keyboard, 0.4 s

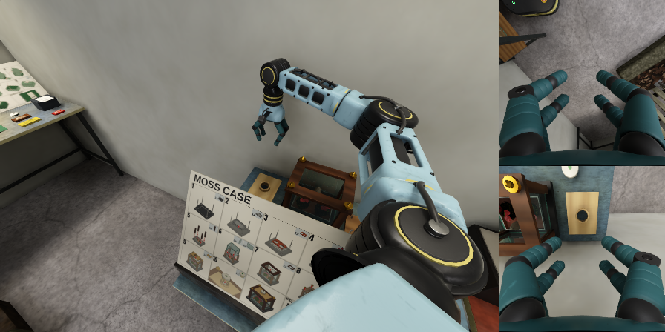R 75 396 559, 0 100 0, -89 0 46, 49, tips 18 -33 131, 19 32 131, -19 33 131, -19 -33 131. L -551 401 -23, 0 100 0, -84 0 -55, 36, tips 19 26 131, 19 -26 131, -19 -26 131, -19 26 131. Base. Head -39 44. Camera 698, 0 70 72, 100 0 0

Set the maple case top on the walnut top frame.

R> a1 f64 L> x1
